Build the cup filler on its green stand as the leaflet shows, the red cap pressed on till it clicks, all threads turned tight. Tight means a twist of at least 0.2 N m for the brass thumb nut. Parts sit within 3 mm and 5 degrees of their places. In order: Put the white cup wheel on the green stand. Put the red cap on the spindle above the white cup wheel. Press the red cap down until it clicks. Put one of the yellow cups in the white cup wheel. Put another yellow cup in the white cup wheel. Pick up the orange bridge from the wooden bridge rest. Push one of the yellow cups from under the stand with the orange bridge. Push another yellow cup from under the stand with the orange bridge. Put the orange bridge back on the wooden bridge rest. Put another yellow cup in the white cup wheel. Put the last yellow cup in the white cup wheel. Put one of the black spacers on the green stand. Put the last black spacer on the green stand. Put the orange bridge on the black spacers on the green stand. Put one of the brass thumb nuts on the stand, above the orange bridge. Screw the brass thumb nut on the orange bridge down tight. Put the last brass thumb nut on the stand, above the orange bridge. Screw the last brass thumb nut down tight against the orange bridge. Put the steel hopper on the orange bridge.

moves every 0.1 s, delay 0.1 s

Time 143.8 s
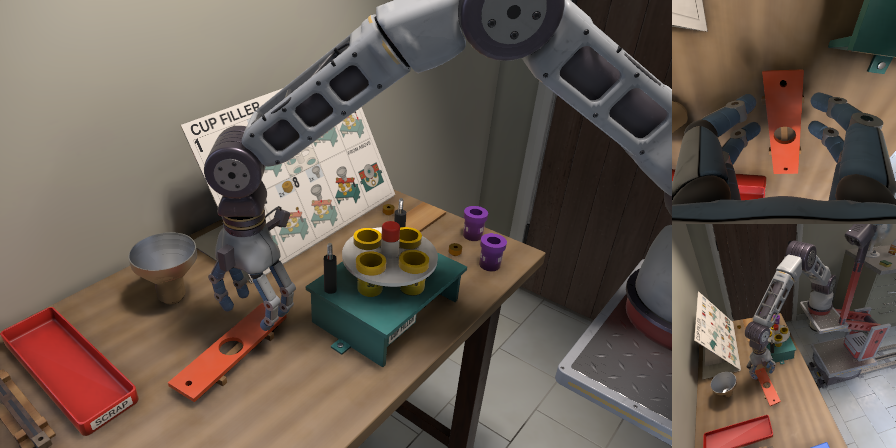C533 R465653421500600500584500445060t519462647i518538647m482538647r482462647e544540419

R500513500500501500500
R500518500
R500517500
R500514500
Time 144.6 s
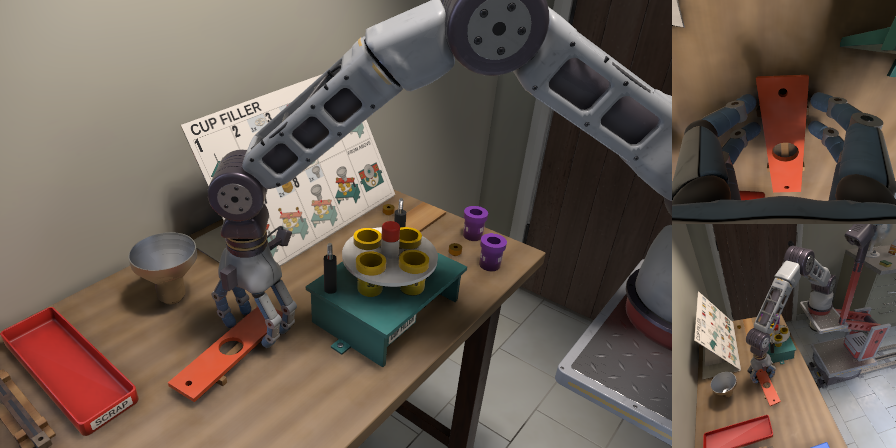C533 R465662421500600500583500444060t519462647i518538647m482538647r482462647e541544419

hold
Rt500502500i500498500m500498500r500502500
Rt500506500i500495500m500495500r500505500
Rt500509500i500491500m500491500r500509500
Rt500505500i500495500m500495500r500505500
Rt500501500i500495500m500499500r500505500
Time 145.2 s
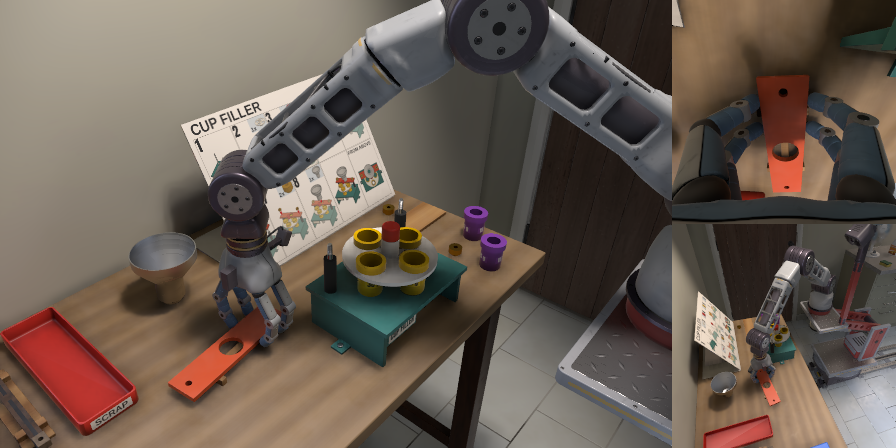C533 R465662421500600500583500444049t519468647i518533647m482533647r482467647e541544419

Rt500507498i500491498m500491498r500508498
Rt500518495i500476493m500475493r500524493
Rt500528490i500463485m500462485r500537485
R500498500t500529490i500460484m500460484r500539484
R500490500t500528490i500461484
R500480500
R501466501500501500500
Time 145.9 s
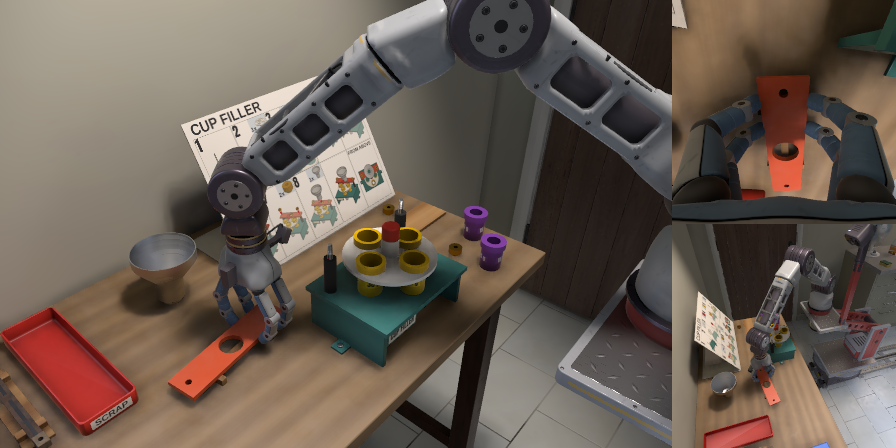C533 R465660421500600500583500444045t519470646i518531646m482531646r482470646e542543419

R502454502500502500500
R506446504500503500500
R510446506500503500500
R517449509500503500500
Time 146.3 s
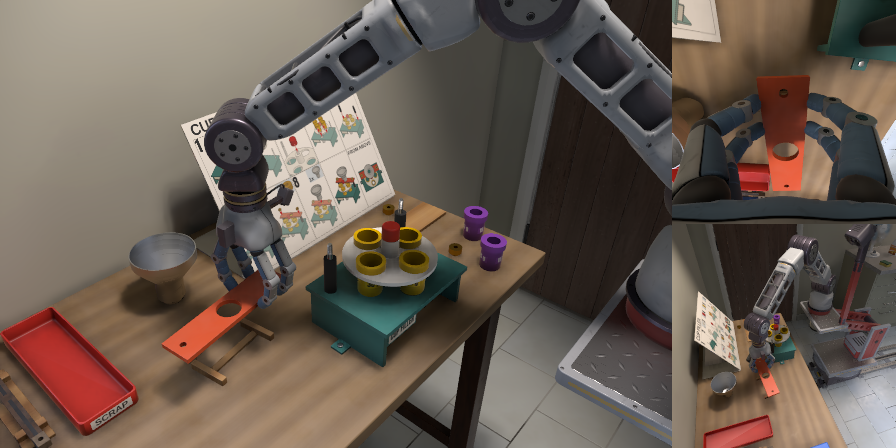C533 R466641422500600500581500442045t519470646i518531646m482531646r482470646e548535419

R523453513500503500500
R530460518500503500500
R536466521499503500500
R541475523499503500500
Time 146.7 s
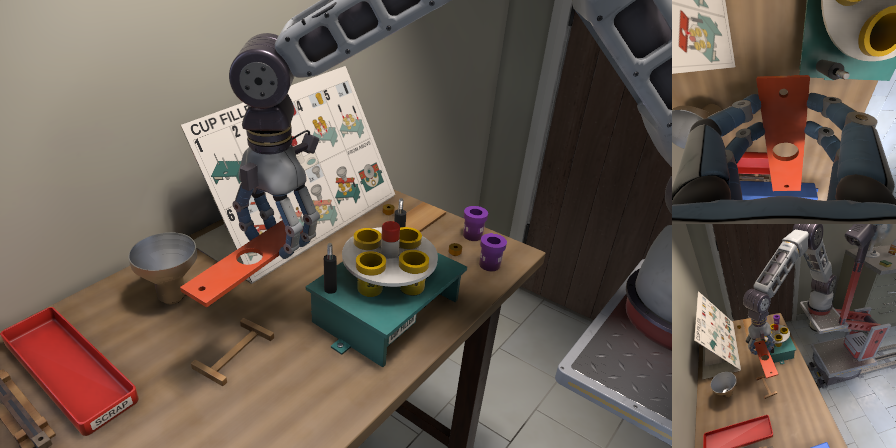C533 R477623428500600500579500438045t519470646i518531646m482531646r482470646e561523421

R544481525500503500500
R546488526
R547491527500502500500
R547494527500503499500
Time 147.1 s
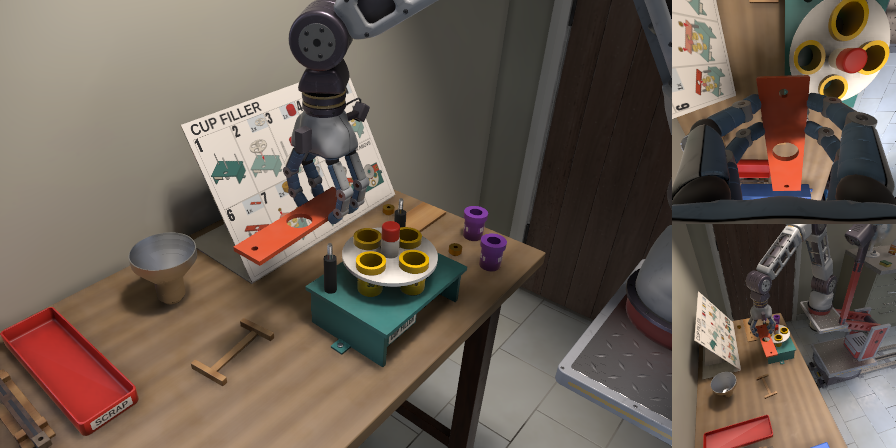C533 R495616439500600500577500436045t519470646i518531646m482531646r482470646e577512424

R547495527
R545500526500502500500
R541506523500502500500
R526513515500502500500
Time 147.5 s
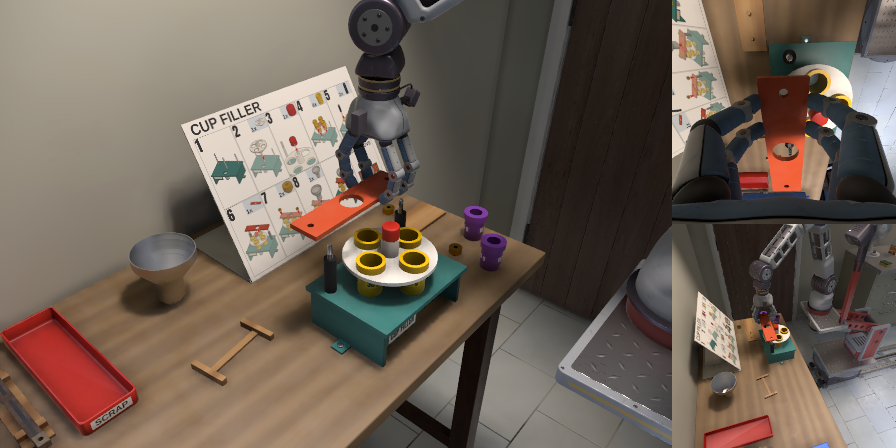C533 R514615450500600500574500433045t519470646i518531646m482531646r482470646e591506427

R512517506
R503512501
R500504500
hold
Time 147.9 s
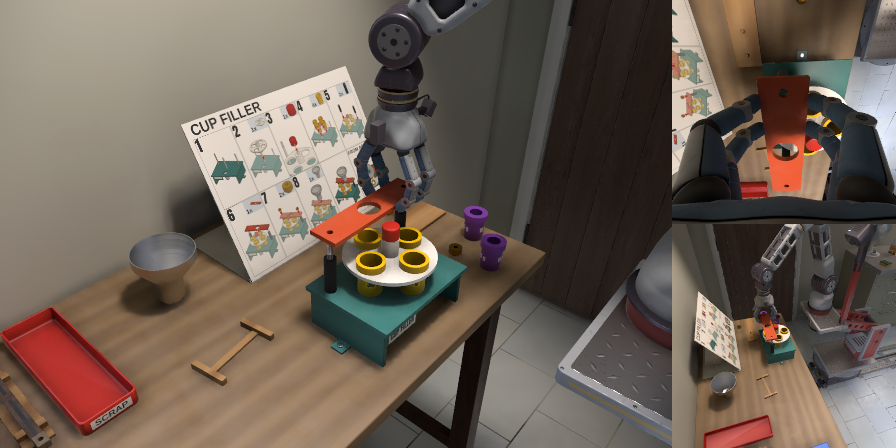C533 R519620453500600500573500432045t519470646i518531646m482531646r482470646e594505428

hold
R499502500499500501500
R499505501498499501500
R499507501498499501500
R499507500498499501500
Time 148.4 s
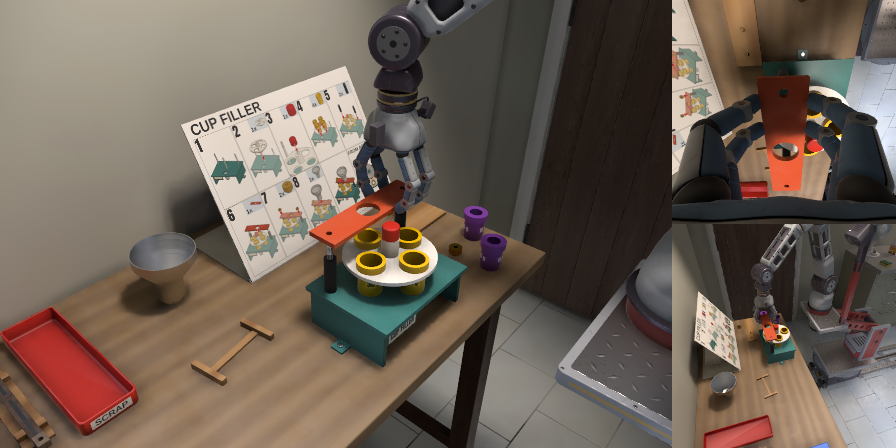C533 R519621453499600499574500432045t519470646i518531646m482531646r482470646e593505429

R500507500
R500507500
R500511500
R500515500
